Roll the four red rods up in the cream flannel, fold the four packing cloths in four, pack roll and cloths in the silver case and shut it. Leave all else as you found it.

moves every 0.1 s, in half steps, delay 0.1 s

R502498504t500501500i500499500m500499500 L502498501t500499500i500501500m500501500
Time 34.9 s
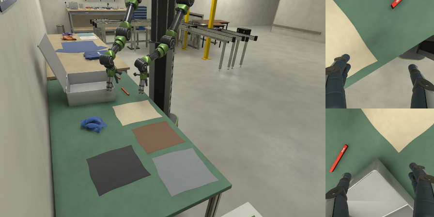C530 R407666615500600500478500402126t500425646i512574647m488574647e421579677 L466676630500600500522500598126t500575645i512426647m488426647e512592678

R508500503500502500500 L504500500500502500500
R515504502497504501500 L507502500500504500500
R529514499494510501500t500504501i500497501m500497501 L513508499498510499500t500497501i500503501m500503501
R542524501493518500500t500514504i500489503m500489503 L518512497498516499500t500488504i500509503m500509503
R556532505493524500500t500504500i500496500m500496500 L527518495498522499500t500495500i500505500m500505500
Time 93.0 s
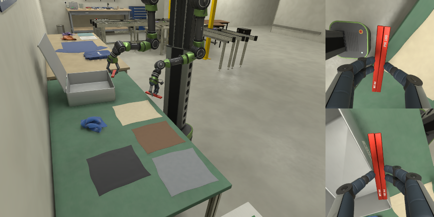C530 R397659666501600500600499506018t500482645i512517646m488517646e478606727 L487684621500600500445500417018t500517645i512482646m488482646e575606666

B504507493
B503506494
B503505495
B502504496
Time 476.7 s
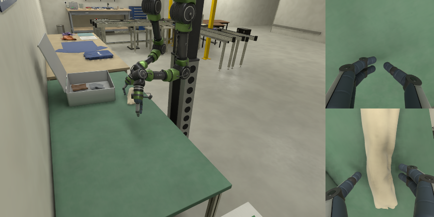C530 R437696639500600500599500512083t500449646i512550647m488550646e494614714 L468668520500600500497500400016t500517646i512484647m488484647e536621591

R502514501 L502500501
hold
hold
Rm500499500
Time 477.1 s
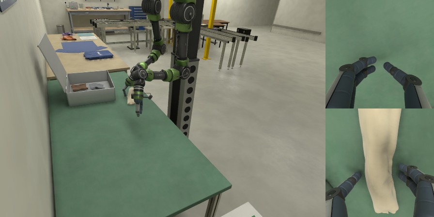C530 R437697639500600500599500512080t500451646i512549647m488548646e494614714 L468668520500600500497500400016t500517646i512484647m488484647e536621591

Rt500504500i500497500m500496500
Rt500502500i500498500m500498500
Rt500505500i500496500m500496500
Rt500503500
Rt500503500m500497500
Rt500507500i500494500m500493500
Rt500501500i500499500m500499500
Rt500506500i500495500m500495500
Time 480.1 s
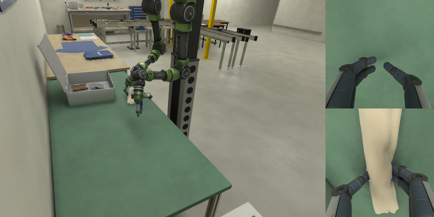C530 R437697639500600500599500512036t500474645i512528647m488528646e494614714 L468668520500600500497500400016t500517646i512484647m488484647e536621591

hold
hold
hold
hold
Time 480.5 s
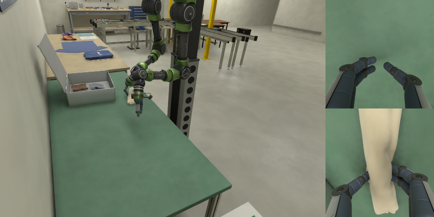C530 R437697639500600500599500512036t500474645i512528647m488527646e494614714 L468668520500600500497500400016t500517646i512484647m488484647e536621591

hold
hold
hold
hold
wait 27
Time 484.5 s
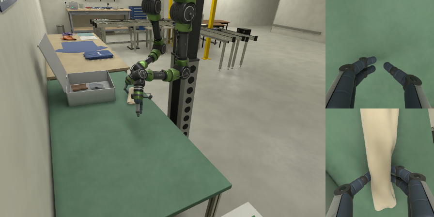C530 R437693639500600500599500512018t500484643i512519645m488520645e494614715 L468668520500600500497500400016t500517646i512484647m488484647e536621591

R500468500t500507498i500493499m500493499
R500464500t500505499
R501458503i500496500m500496500
R499452502t500503500i500496500m500496500
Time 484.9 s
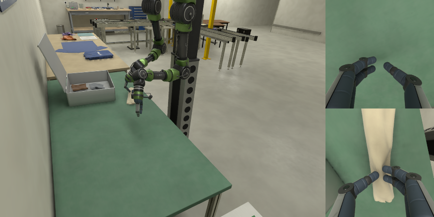C530 R437687640500600500599500512005t500491641i512513644m488513644e495613716 L468668520500600500497500400016t500517646i512484647m488484647e536621591

R499446502t500503500i500496500m500496500
R499446502t500494505i500503503m500503503
R499460502t500495505i500501503m500501503
Rt500497504i500500502m500500502
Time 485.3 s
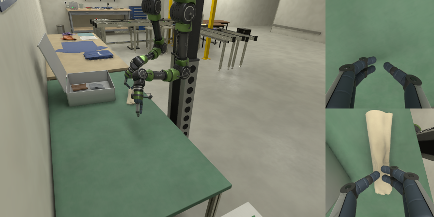C530 R437679640500600500599500512007t500488644i512513646m488513646e496612717 L468668520500600500497500400016t500517646i512484647m488484647e536621591

Rt500502501i500496500m500496500
Rt500505500i500495500m500495500
Rt500501500i500501500m500501500
Rt500488500i500511500m500511500
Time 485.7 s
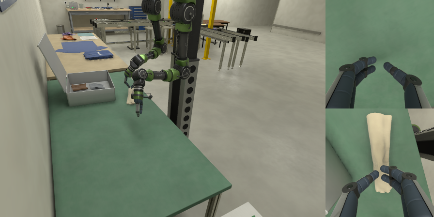C530 R437678640500600500599500512001t500491646i512509647m488509647e496612717 L468668520500600500497500400016t500517646i512484647m488484647e536621591

Rt500478500i500520500m500520500
R502502501t500473500i500526500m500526500
R502504501t500475500i500525500m500525500
R503506499
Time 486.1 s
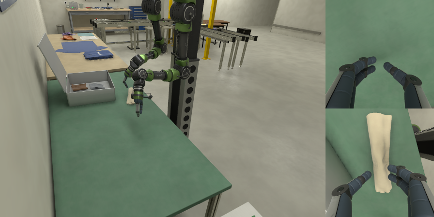C530 R437678640500600500599500512051t500465646i512534647m488534647e496612717 L468668520500600500497500400016t500517646i512484647m488484647e536621591

R503506499500502500500
R501508498
R501510498
R501510498
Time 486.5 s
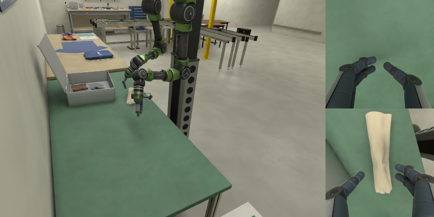C530 R437679639500600500599500511069t500456646i512542647m488543647e495613716 L468668520500600500497500400016t500517646i512484647m488484647e536621591

R503512499499500497500
R503512499
R503514499
R501514498500502500500
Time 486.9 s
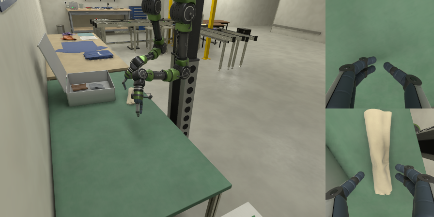C530 R437682639501600500599499511069t500456646i512543647m488543647e495613716 L468668520500600500497500400016t500517646i512484647m488484647e536621591

R501514498
R501516498
R503516499
R503518499
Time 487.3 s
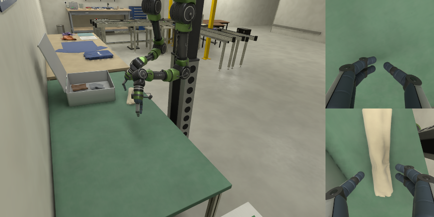C530 R437684639501600500600499510069t500456646i512543647m488543647e495613715 L468668520500600500497500400016t500517646i512484647m488484647e536621591

R502518501501500498500
R502518501
R502518501
R502520501
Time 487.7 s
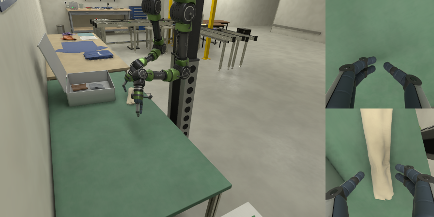C530 R437687639502600501599498510069t500456646i512543647m488543647e494614714 L468668520500600500497500400016t500517646i512484647m488484647e536621591

R502522501
R502528501
R500534500
R500536500
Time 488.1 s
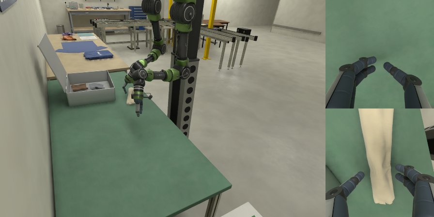C530 R437692639502600501599498510069t500456646i512543647m488543647e494614714 L468668520500600500497500400016t500517646i512484647m488484647e536621591

R500536500
R502530501
R502522501
R502514501
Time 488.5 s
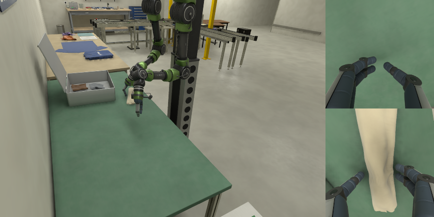C530 R437697639502600501599498510069t500456646i512543647m488543647e493615712 L468668520500600500497500400016t500517646i512484647m488484647e536621591

hold
hold
hold
Rt500501500i500499500m500499500
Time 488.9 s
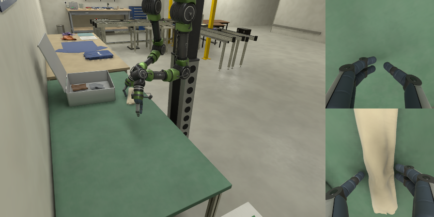C530 R437698639501600500600499510069t500457646i512543647m488543647e493615712 L468668520500600500497500400016t500517646i512484647m488484647e536621591

Rt500507499i500494500m500494500
Rt500515498i500488499m500488499
Rt500522496i500484498m500484498
Rt500500501i500500501m500500501
Rt500491502i500505501m500505501
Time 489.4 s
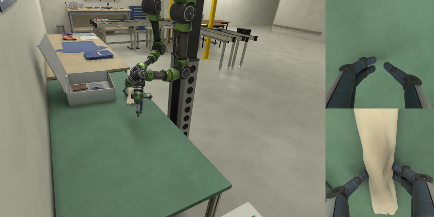C530 R437698639501600501600499510041t500472643i512531645m488531645e493615712 L468668520500600500497500400016t500517646i512484647m488484647e536621591

Rt500485502i500509501m500509501
Rt500488501
Rt500491501i500502500m500502500
Rt500493501
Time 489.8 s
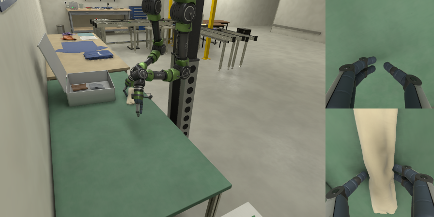C530 R437698639501600500600499510061t500460645i512538647m488539647e493615712 L468668520500600500497500400016t500517646i512484647m488484647e536621591

Rt500499500i500499500m500499500
Rt500509499i500493499m500493499
Rt500520496i500486498m500486498
Rt500530493i500479496m500479496
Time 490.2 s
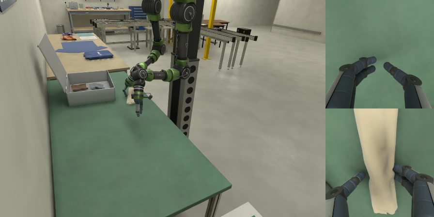C530 R437698639501600500600499510051t500465645i512533646m488533646e493615712 L468668520500600500497500400016t500517646i512484647m488484647e536621591

Ri500482497m500482497
Rt500491503i500506502m500506502
Rt500488504i500507502m500507502
Rt500487503i500508501m500508501
